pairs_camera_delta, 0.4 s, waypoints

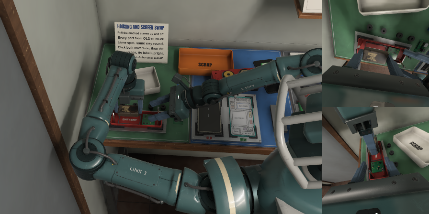R -25 12 1211, -86 28 43, 7 -77 63, 52. L -106 5 1212, 0 63 78, 100 5 -4, 67. Base. Camera 1010, 0 -63 -77

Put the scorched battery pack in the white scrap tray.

R: position x=+86 y=-22 z=-36 rotation rx=-0.2 ry=+0.0 rz=-0.2 | L: position x=-2 y=-37 z=-8 rotation rx=+0.0 ry=-1.6 rz=-1.9 grip=-10 | base forward=+0 left=+0 turn_left=+0.0
